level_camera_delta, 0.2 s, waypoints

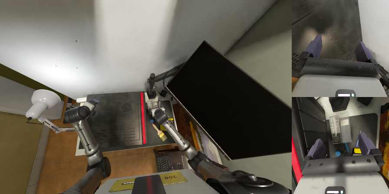R 85 782 203, -9 82 56, 99 0 16, 94. L -365 657 175, -2 89 45, 50 -38 78, 94. Base. Camera 939, 0 93 36, 100 0 0

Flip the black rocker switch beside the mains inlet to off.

done
